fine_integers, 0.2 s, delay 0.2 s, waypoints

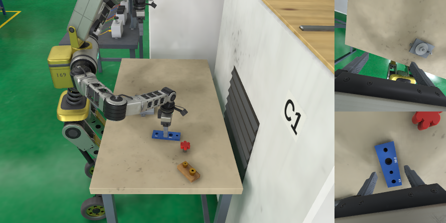R 429 -323 898, 0 0 -100, -28 -96 0, 73. L 354 231 1206, 0 0 -100, 0 -100 0, 110. Base. Camera 244 -1372 1820, 14 78 -60, 99 -16 2
42904,-32298,89758,-31085,4386,40,7267,35432,23087,120594,31411,20,6,11000,0,0,0

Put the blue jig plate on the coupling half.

42899,-32282,87735,-31096,4384,-43,7267,35454,23111,120685,31410,15,11,11000,-12,6,1
